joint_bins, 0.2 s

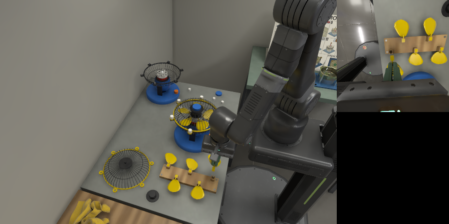R joints -56 35 118 -1 26 145, 296 234 96, 1 0 -100, 100 3 1, 2. Torso joints 482. Base. Camera 287 779 862, 24 -68 -69, -95 -31 -2

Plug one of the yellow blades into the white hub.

140 104 123 129 156 99 1 128 128 128 128
